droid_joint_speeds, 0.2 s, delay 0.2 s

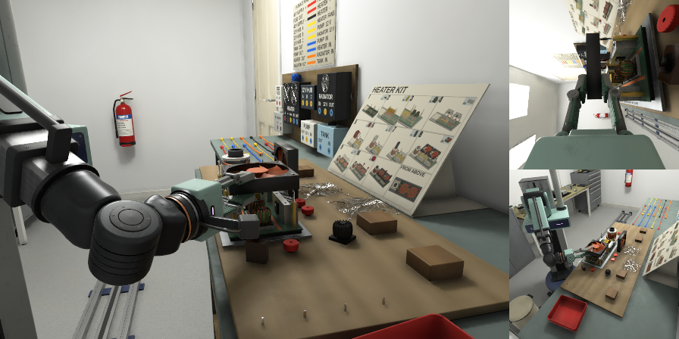R joints -7 64 25 25 92 -86 -26, 493 282 113, -4 100 0, 0 0 -100, 24. Torso joints 699. Base. Camera 829 -141 276, -58 78 -24, 81 59 -3

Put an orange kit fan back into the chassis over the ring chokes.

[0.00, -0.05, 0.006, 0.006, 0.00, 0.00, -0.05, 0.87, 0.000, 0.000, 0.000, 0.00]
